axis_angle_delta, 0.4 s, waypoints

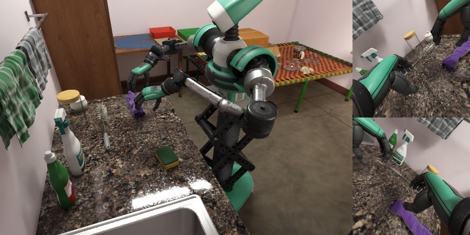R 470 -81 294, 22 23 -95, 89 35 29, 50, tips 15 14 124, 21 79 125, 4 80 125, -13 80 122, -27 82 110. L 469 89 293, 22 -22 -95, -90 33 -29, 50, tips 15 -14 124, 21 -80 126, 4 -79 125, -13 -80 122, -27 -82 109. Base. Camera 620 939 826, -26 -78 -57, -95 33 -1

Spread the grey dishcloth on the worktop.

right position: 0.0 -0.1 0.0; rotation: 1.00 0.02 -0.08 0.1; gripper: 5.0; thumb: 0.0 0.0 0.0; index: 0.0 0.0 0.0; middle: 0.0 0.0 0.1; ring: 0.0 0.1 0.0; little: 0.0 0.0 0.0
left position: 0.0 -0.1 0.0; rotation: 0.94 0.34 -0.08 0.1; gripper: 5.0; thumb: 0.0 0.0 0.0; index: 0.0 0.0 0.0; middle: 0.0 0.1 0.0; ring: 0.0 0.0 0.0; little: 0.0 0.0 0.0
base: -0.2 7.2 0.2
